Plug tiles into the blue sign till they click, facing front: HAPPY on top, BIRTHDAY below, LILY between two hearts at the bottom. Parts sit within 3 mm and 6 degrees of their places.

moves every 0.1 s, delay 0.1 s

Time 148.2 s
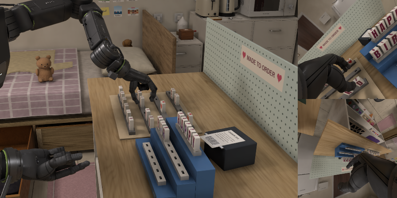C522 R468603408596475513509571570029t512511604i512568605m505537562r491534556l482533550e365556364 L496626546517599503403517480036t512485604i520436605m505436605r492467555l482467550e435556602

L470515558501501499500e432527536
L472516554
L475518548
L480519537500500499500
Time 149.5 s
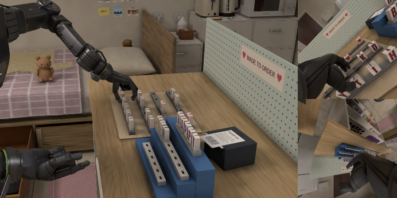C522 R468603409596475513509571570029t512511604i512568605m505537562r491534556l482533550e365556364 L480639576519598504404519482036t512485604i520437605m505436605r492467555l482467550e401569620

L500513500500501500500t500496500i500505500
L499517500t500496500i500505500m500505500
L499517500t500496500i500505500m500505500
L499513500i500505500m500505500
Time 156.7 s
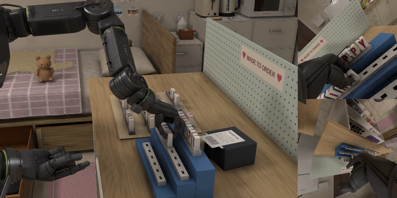C522 R468603408596475513509571570029t512511604i512568605m505537562r491534556l482533550e365556364 L516632493515599501403515479009t512473604i520452605m506451605r491464547l482465543e461557551

L499512501t509455468i494524486m498523485
L499516501t509454467i491523487m498523486r500500499l500500499e501509495
L500519502t509456468i493526485m498524485e501508494
L500518502i494526485m498525484e501508495
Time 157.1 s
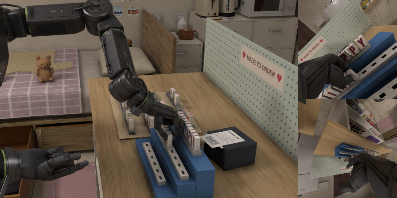C522 R467602408596475513509571570029t512511604i512568605m505537562r491534556l482533550e365556364 L516634493516599501404516479007t511471603i520452605m505451605r491464548l481465543e462559550

L500516502
L501510502
L501503502
L501499502
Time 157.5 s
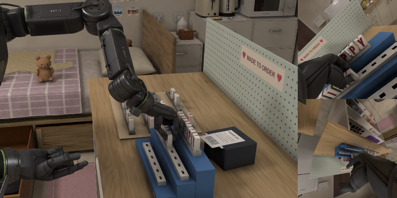C522 R467603408596475513509571570029t512511604i512568605m505537562r491534556l482533550e365556364 L516634493516599501404516479007t511471603i521452605m505451605r491464547l481465543e462558550

L500497502
L500497502
hold
hold
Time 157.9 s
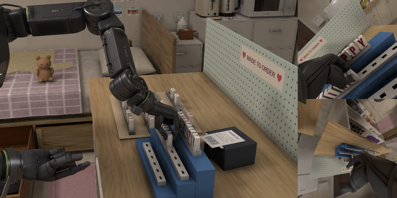C522 R468603408596475513509571570029t512511604i512568605m505537562r491534556l482533550e365556364 L516633493515599501403515479007t512472603i520453605m505451605r491464547l481465543e462558551

Lt507462477i495520490m498519489
L500499502t502486495i498507497m499507497
Lt500501500i500499500m499500500
Lt500501500i500499500m500499500
L499500501t500501500i500498500m500498500
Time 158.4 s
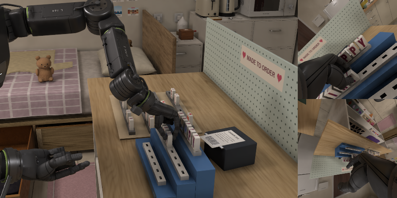C522 R468603408596475513509571570029t512511604i512568605m505537562r491534556l482533550e365556364 L516633493515599501403515479011t512474604i521451605m505451605r491464547l481465543e462558551

Lt500501500i500498500m500498500
L499500501t500504500i500494500m500494500r500500501l500500501
Lt501506500i500493500m500493500r500502503
Lt501504500r500501505l501501504
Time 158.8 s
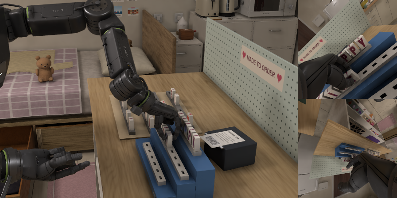C522 R468603408596475513509571570029t512511604i512568605m505537562r491534556l482533550e365556364 L516633493515599501403515479017t512477604i521447605m505447605r491465548l481465543e462558551

Lt501501500i499496500r500501503l501501503
L499496501t500501500i499496500m500495500r500500502l501501505
L497487501t500505500i500493500m500491500r500500502
L494479504i500494500m500490500l500501503
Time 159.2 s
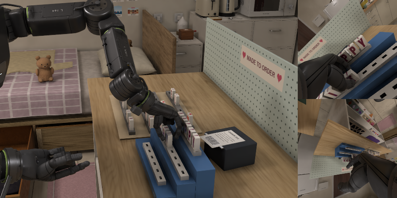C522 R468603408596475513509571570029t512511604i512568605m505537562r491534556l482533550e365556364 L516633493515599501403515479025t512480604i520441605m505443605r491466552l482467548e462558551

L489476513m500490500r500500502l500500501e496482515
L483480524500501500500m500492499r500500502l500500501e494481524
L476488539501501499500m500501500e490482538
L471495551r500500502e487488547
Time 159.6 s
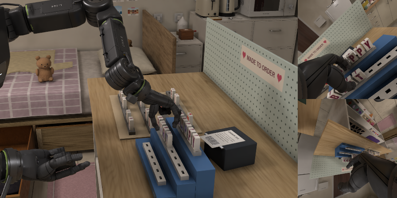C522 R468603408596475513509571570029t512511604i512568605m505537562r491534556l482533550e365556364 L512626498516599501403516479038t512485604i520436605m505432605r491466554l482467550e460552556

L468500558e483493554
L467503561501501500500m500502500e479496556
L466505561501501500500e475498556
L466506561e470501557
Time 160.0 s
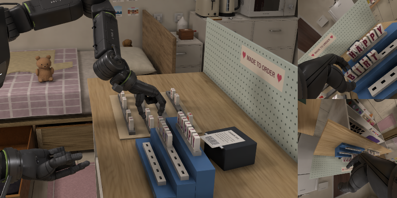C522 R468603408596475513509571570029t512511604i512568605m505537562r491534556l482533550e365556364 L502626517517598502403517481036t512485604i520436605m505436605r491466556l482467550e455549573

L466509560501500500500e466509557
L468513557501500500500e462522557
L472520550501501499500e462534551
L478526541e466537541
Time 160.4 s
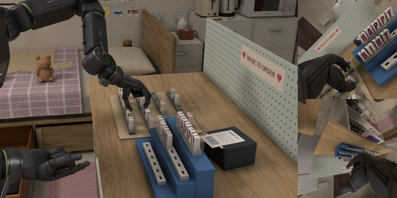C522 R468603408596475513509571570029t512511604i512568605m505537562r491534556l482533550e365556364 L491629536518598502403518481036t512485604i520436605m505436605r491466556l482467550e443551593

L485528528e476535526
L491525516501500500500e487528514
L495517507
hold
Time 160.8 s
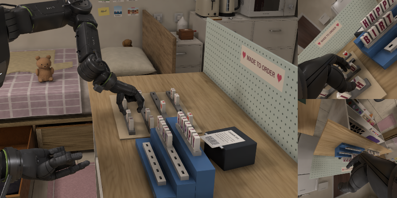C522 R468603409596475513509571570029t512511604i512568605m505537562r491534556l482533550e365556364 L486638545518598503403519482036t512485604i520436605m505436605r491466556l482467550e434563604

hold
hold
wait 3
L500499499
hold
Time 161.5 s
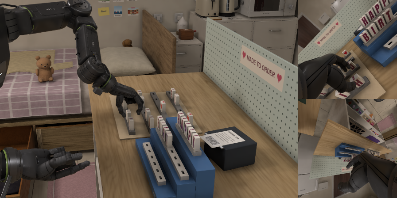C522 R468603409596475513509571570029t512511604i512568605m505537562r491534556l482533550e365556364 L486639546518598503403519482036t512485604i520436605m505436605r491466556l482467550e433565604

hold
hold
L499506501i500501500m500501500
L499513502500500499500t500496500i500505500m500505500
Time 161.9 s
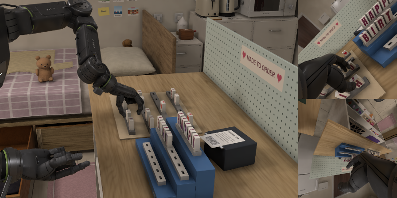C522 R468603409596475513509571570029t512511604i512568605m505537562r491534556l482533550e365556364 L486639545518598503403519482036t512485604i520436605m505436605r491466556l482467550e434565604

L499517502e501515498
L500517501t500496500i500505500m500505500e500515500
L499514501t500497500i500505500m500505500
L499509501t500497500i500505500m500505500
